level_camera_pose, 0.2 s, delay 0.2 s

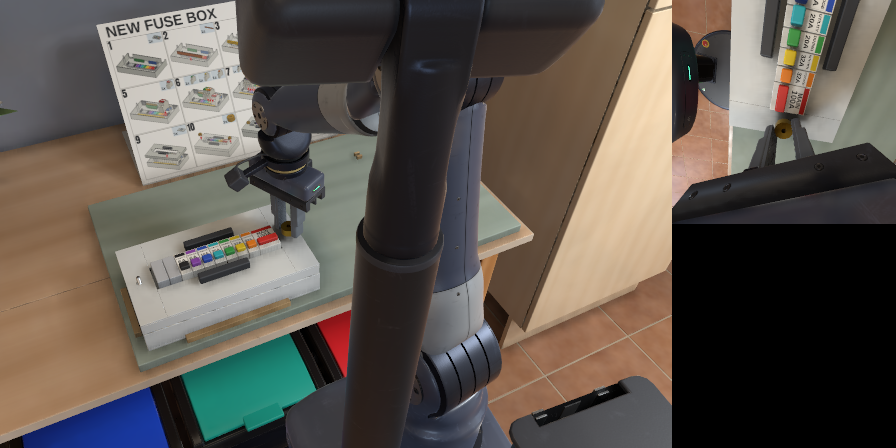R -56 705 722, 1 100 0, -81 1 58, 24. Camera 806, 2 70 72, 100 -3 0
R486676430501600500419501558024

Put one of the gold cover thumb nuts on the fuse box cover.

R486678430501600500429501570000
